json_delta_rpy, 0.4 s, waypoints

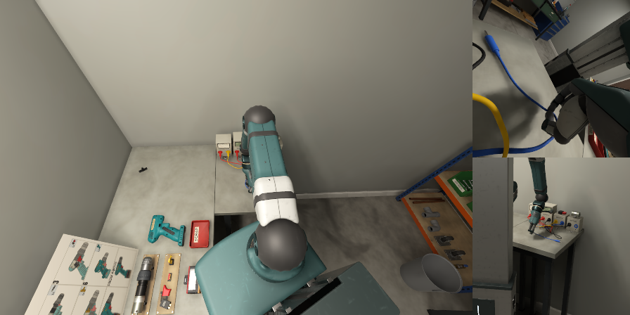R 403 -149 23, -2 23 -97, -99 13 5, 0, tips 18 37 107, 19 51 108, 7 45 63. Base. Camera 6 138 950, 53 -28 -80, -47 -88 0

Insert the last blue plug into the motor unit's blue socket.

{"arm": {"position": {"x": 17.3, "y": 29.6, "z": -12.0}, "rotation": {"roll": 0.2, "pitch": 0.0, "yaw": 5.3}, "thumb": {"thumb_x": 0.7, "thumb_y": 8.2, "thumb_z": -4.0}, "index": {"index_x": 1.5, "index_y": -7.4, "index_z": -4.0}, "middle": {"middle_x": 0.0, "middle_y": -0.3, "middle_z": 0.6}}, "base": {"forward": 0.1, "left": 0.0, "turn_left": 0.0}}
